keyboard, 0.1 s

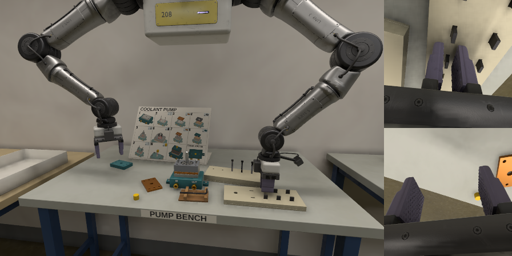R -321 250 744, 0 100 0, 89 0 46, 72. L 257 344 639, 0 100 0, -17 0 -99, 15. Base. Camera 1240, 0 21 98, 100 1 0

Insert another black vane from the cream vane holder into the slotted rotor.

L> x15
